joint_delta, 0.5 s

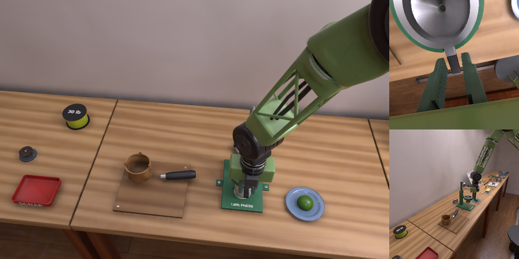R joints -10 50 108 0 22 -138, 822 134 128, 0 0 -100, -53 -85 0, 24. Torso joints 816. Base. Camera 439 476 953, 60 -28 -75, -43 -90 -1

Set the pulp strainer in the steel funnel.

R560474508705529379500 B500500500
